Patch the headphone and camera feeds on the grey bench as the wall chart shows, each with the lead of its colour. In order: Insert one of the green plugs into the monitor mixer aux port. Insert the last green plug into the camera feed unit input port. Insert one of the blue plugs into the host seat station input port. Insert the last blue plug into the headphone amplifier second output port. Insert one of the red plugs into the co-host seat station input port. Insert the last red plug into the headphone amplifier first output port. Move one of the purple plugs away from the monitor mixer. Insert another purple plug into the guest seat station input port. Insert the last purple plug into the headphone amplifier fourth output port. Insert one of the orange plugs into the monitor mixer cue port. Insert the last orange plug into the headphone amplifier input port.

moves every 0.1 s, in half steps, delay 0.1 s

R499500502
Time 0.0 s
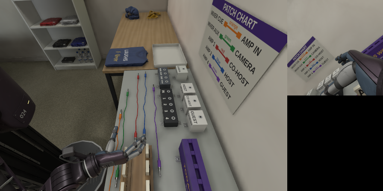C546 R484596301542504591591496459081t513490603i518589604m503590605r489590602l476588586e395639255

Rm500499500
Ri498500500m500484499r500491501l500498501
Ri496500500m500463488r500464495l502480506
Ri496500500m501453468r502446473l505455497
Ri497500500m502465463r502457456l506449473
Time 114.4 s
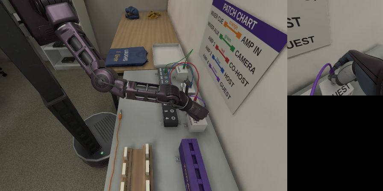C546 R563624341552573545564502423004t513527604i514549605m505538552r491536547l482535542e460580351

hold
R497496503
hold
R497498503
Ri501490496
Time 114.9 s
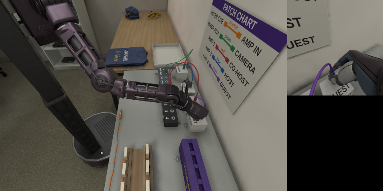C546 R563623341552573545564502423004t513527604i514549605m505538552r491536547l482535542e460580351

R499508502t502511497i501489496
R499516502
R499522502
R497522503
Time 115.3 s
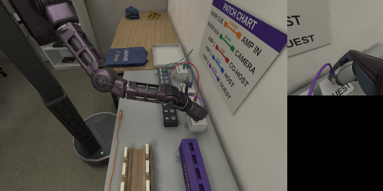C546 R563625341552573545564502423004t514527604i514549605m505538552r491536547l482535542e460580352

R497518503t502514495i502487495
Rt502517494i503485494
Rt501519493i503482493
Rt501521492i503480491
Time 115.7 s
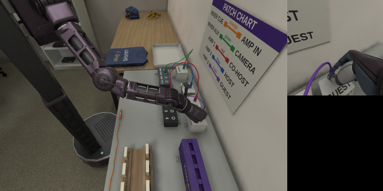C546 R563627341552572545564502423003t515527604i514548605m505538552r491536547l482535542e461580353

Rt501523490i502477489
R499498504t500512496i500488495
R497488503499500502500t501500500i501500500
R497478503497500500500t501498500i502502500
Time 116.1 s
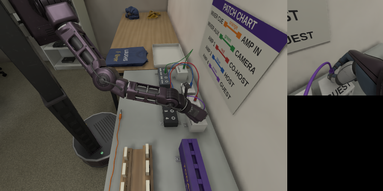C546 R563627341552573545564502423003t515528604i514548605m505538552r491536547l482535542e461580353

R496466505496502499500t501497500i502503500
R496470505
R497484503t499500500i499503500m500499502r500500501l500500501
Ri498502500m500499506r500497503l500498504
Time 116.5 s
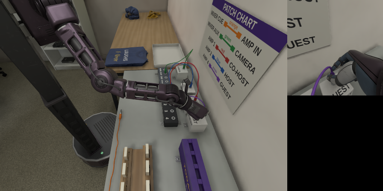C546 R563623342552574543563500422008t515525604i516551605m505538552r491536547l482535542e459581352

Rt498500500i498502500m500498506r500499504l500499503
Ri498501500m500499506r500498504l501498505
Rt498505500i499496500m500500505r500500506l501499505
hold
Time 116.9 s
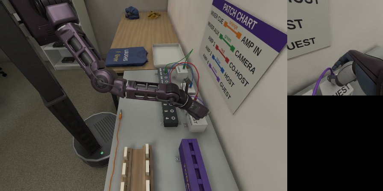C546 R563622342552574543563501422008t514525604i514554605m505536559r492534551l482534546e459581352

Ri500495500r500500503
Rt500505500i500495500
R499498502499500502500t500504500i500495500
Rt500505500i501494500
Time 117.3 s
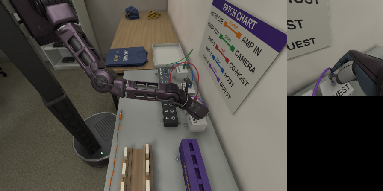C546 R563622342552574543563500422000t512530605i513548606m505537562r492534555l482533550e459581352

R497500503t500502499i500497499
R499510504t501509497i502490497m500500499r500500499l500500499
R499520504t502516494i503484493m500500497r500500497l500500498
R501528506t502519493i504481492l501500498
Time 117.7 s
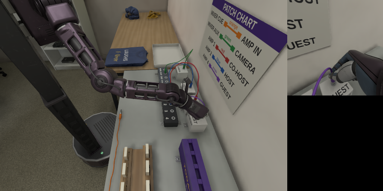C546 R563622342552574543563500422000t513531605i514546606m505537562r492534555l482533550e459581352

R501536506499500502500i503481492m500500497l501500498
R503542505m500500497r500500498l501501498
R505540507r500500498
Rm500500497r500500498l500500498
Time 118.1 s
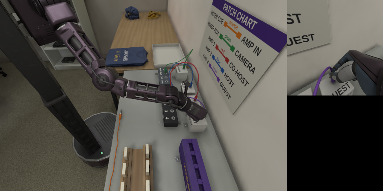C546 R564626341553573542563499422000t513532605i514545606m505537558r492534552l483533547e461580354

R502534507
Rm500500498r500500498l500500498
Rm500500498r500500498
hold
R501528508t501516495i503485494m500501498r500501498l500501498
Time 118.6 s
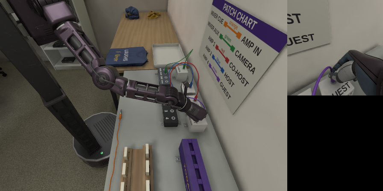C546 R563626341554573542563499422000t514532605i514545606m505537554r492534549l482533545e462580354

R499518507t500513496i502487495
R499508504t500511496i502489496
R497498503t500510497i502490497r500501499l500501500
R496494505t500509497i502491497m500500501r499501500
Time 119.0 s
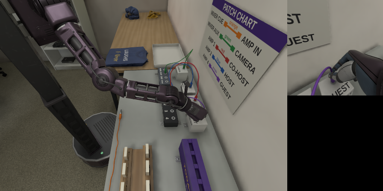C546 R563625341553574542563500422000t513532605i514545606m505538553r492535548l482534543e461581353

R498494506i501491497l500500501
Rt500509498m500500502r500500501
Rt500508498i501492497r500500502l501499501
Rm500499502
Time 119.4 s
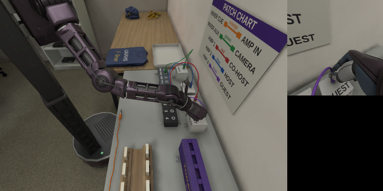C546 R563625342552574542563500422000t513532605i514547606m505538554r492535548l482534544e460581353

R496496502l500500501
R481484492500498500500t500503499i500496499m500499503r500500502l500500501
R463470483500496500500t500495499i499504499m500500505r500498503l500499503e461496456
R446452485497484500500t500489500i499510499m500500505r500498504e443486434
R434442496496472499500t500488500m500500505r500500502
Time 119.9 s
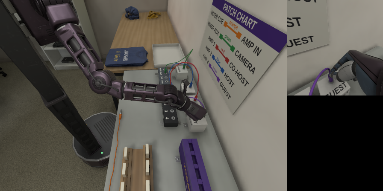C546 R560622340551574543564500423000t512533604i514545606m505536558r492535551l482534546e455581349

R433442516496462502500i499508500m500500502r500500502l500500501
R436450536496458502500m500500501r500500502l500500501
R439460554496456502500l500500501
R439470564494456501500l501500501
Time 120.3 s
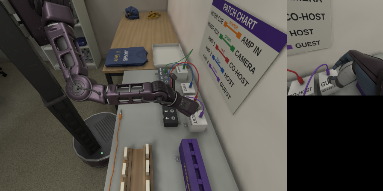C546 R547611342540576551580498439012t512522604i513556605m505537562r492534554l482533548e443576335

R441482571494458501500r500500501l501500501
R444494573496458502500l500500501
R446506574496458502500l500500501
R447514576497458500500
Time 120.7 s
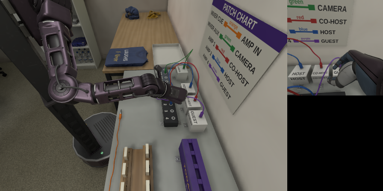C546 R535607355524578557594497465013t512521604i513557605m505537562r492533555l482533549e435571328

R449524577496456499500
R454530573494458501500
R457538570494458501500
R458546569496458502500
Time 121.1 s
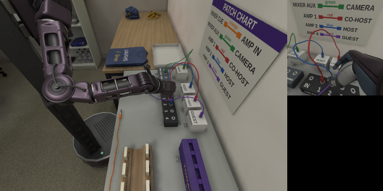C546 R524611369507581559600496493013t512521604i513557605m505537562r492533556l482533550e434569327

R459552567496458502500
R463556565494458501500
R464560561494458501500
R468564556494460501500
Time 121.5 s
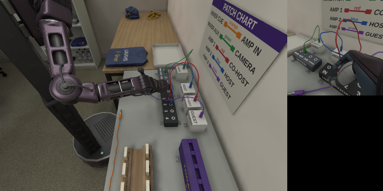C546 R515622382490582556597497522013t512521604i513557605m505537562r492533556l482533550e437571329

R470568553494460501500
R473568550494460501500
R479560542496466502500
R484546533497474500500
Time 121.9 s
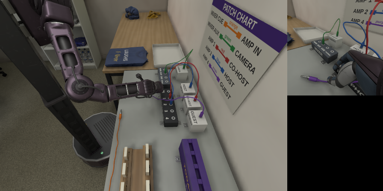C546 R508635393475584548587499549013t512521604i513557605m505537562r492533556l482533550e442577336

R489526520497484500500
hold
hold
hold
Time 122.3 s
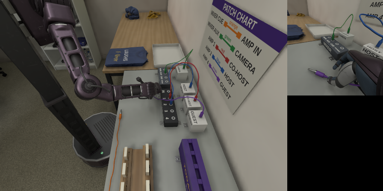C546 R506642397468585543580500560013t512521604i513557605m505537562r492533556l482533550e445581341

hold
hold
R502500501
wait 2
R500500500
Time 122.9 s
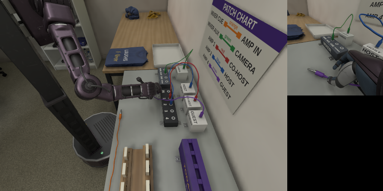C546 R506642397468585543580500559013t512521604i513557605m505537562r492533556l482533550e445581341

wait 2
R492508514
R484516526
R480526535
R478532537
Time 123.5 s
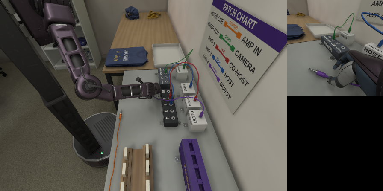C546 R505643399468585543580500559013t512521604i513557605m505537562r492533556l482533550e445582342

R485534529
R491534518500502497500
R497526507
R497520503500500500500
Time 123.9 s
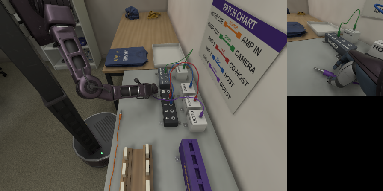C546 R502650404469585543581500559013t512521604i513557605m505537562r492533556l482533550e443586346

R499510502
hold
hold
Rt500504500i501495500
hold
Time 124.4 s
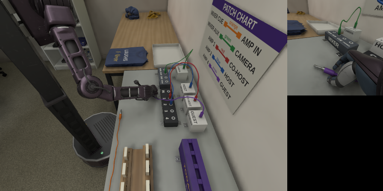C546 R502653404469585543581500559013t513522604i513557605m505537562r492533556l482533550e443587348

Ri500495500
Rt499504500i500495500
Rt499504500i500495500
R499498502t499504500i501495500
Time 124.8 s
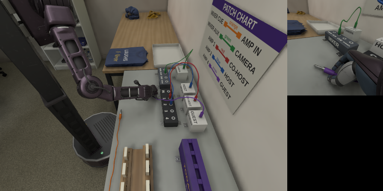C546 R502653404469585543581500559007t514525604i513551606m505537562r492533556l482533550e443587348

R500484500500498497500t499502499i500498499
R504466495499498494500t500509497i501491496m500500499r500500499
R506452487497494485500t502515495i503485494m500500497r500500497l501500498
R510446478496488473500t501510497i501491497
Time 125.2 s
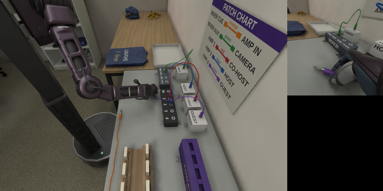C546 R502650404470585542580499560004t513526604i513549605m505537562r492533555l482533550e443586346

R513448472493484467500m500500497
R515454466492484465500m500500497r500500498l500500498
R516458464490484464500t502509497r500500498
R517460463489486463500
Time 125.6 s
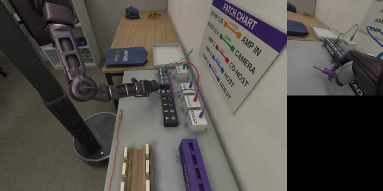C546 R505640398485592536573486567003t513527604i513548605m506537558r492533553l482533547e440581339

R518464461489488463500m500500497r500500498l500501498
R518468458489488463500
R519470457486490463500
R519472457485490465500m500500498r500501498l500501498
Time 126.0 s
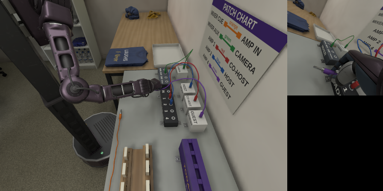C546 R510633389506596529560474575004t513527604i513548605m506537555r492533550l482534545e436578334

R521474455483490463500
R521476455483492463500
R521478455482492465500
R522478453479492465500m500501499r500501499
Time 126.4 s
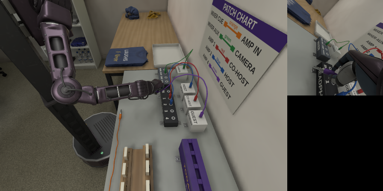C546 R515627379529594519548468582004t513527604i513548605m506537553r492534548l482535543e432576332

R522480453478494467500
R522482456478494467500
R522484456477494468500
R522488456475494467500
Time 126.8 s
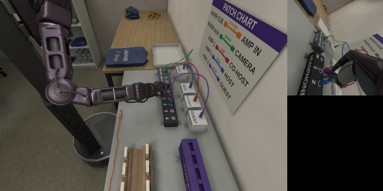C546 R520623369550586508536471588004t513527604i513548605m506538553r492535547l482535543e429576332

R522490453474494469500r499501499
R523492455474494469500
R523494455473494470500
R522498456471494472500
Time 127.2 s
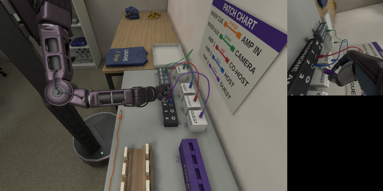C546 R525620359567574497527480594004t513527604i513548605m506538553r491536547l482535543e427578333

R522506456470494473500
R520514459472494475500
R517524470477496481500
R509530482484498487500
